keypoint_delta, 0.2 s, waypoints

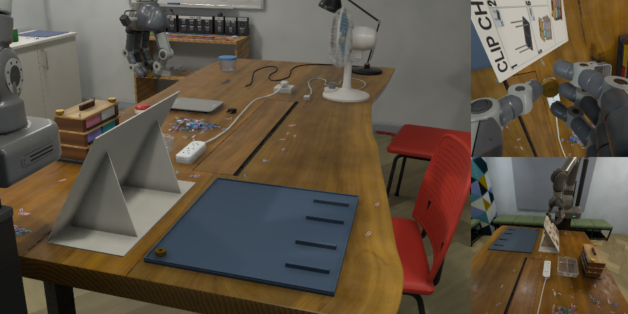R -228 291 1451, 0 100 -1, -84 1 54, 19, tips 0 -21 175, 30 13 176, 0 22 179, -30 13 176. Base. Camera 609, 0 35 94, 100 0 0

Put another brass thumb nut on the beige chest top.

R466517537492501517510501486t500507498i500500500m500487495r500501500 B500500500
